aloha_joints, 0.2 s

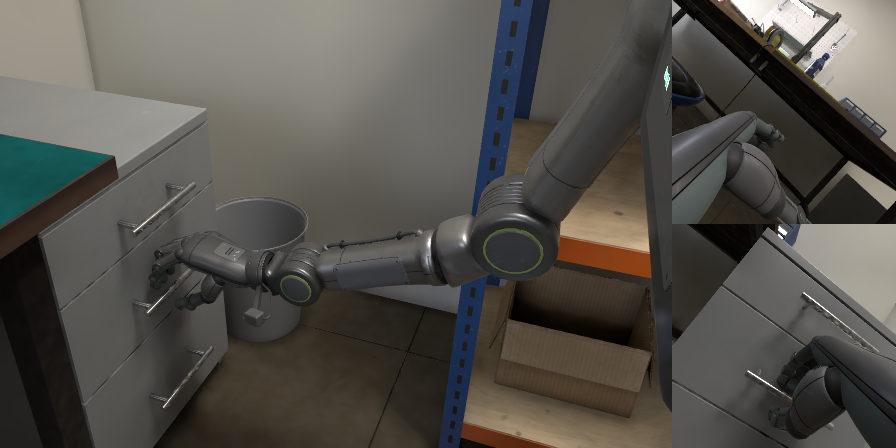R joints 16 7 52 5 12 4, 748 -302 58, 68 1 -73, 73 0 68, 32, tips 18 30 148, 25 80 149, 5 80 150, -15 81 145, -33 83 130. L joints -31 34 86 6 42 105, 362 493 213, 71 -70 -6, -69 -69 -22, 114, tips 18 13 147, 25 -124 148, 5 -124 149, -15 -125 145, -33 -123 122. Torso joints 484. Camera 203 418 711, 29 -81 -52, -94 -35 2
[-0.537, 0.599, 1.509, 0.105, 0.735, 1.825, 1.00, 0.018, 0.013, 0.147, 0.025, -0.124, 0.148, 0.005, -0.124, 0.149, -0.015, -0.125, 0.145, -0.033, -0.123, 0.122, 0.286, 0.130, 0.906, 0.082, 0.213, 0.065, 0.28, 0.018, 0.030, 0.148, 0.025, 0.080, 0.149, 0.005, 0.080, 0.150, -0.015, 0.081, 0.145, -0.033, 0.083, 0.130, 0.484]

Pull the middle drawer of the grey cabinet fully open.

[-0.537, 0.599, 1.509, 0.105, 0.736, 1.826, 1.00, 0.018, 0.013, 0.147, 0.025, -0.124, 0.148, 0.005, -0.124, 0.149, -0.015, -0.125, 0.145, -0.033, -0.123, 0.122, 0.311, 0.131, 0.854, 0.089, 0.239, 0.060, 0.21, 0.018, 0.034, 0.148, 0.025, 0.075, 0.149, 0.005, 0.074, 0.150, -0.015, 0.076, 0.145, -0.033, 0.078, 0.130, 0.484]
